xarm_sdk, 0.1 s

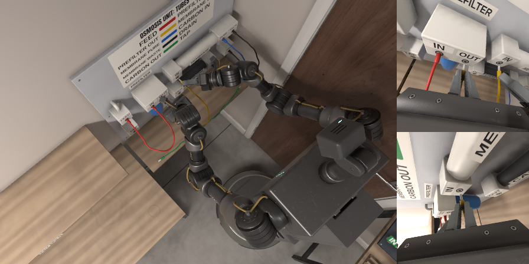R 676 60 1214, 64 64 -44, 3 -58 -81, 9. L 645 175 1220, 70 -6 -71, 8 -98 16, 9. Base. Camera 195 398 2321, 23 -20 -95, -64 -77 1
right.set_servo_cartesian([676.5, 59.9, 1214.5, -118.2, -23.0, -33.3])
right.set_gripper_position(71)
left.set_servo_cartesian([644.9, 175.2, 1220.2, 167.0, -43.0, 13.5])
left.set_gripper_position(71)
base.move(0.0, 0.0, 0.0)

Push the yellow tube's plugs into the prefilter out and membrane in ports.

right.set_gripper_position(0)
left.set_servo_cartesian([651.2, 175.9, 1220.0, 167.6, -43.1, 12.6])
left.set_gripper_position(2)
base.move(0.2, 0.0, 0.0)
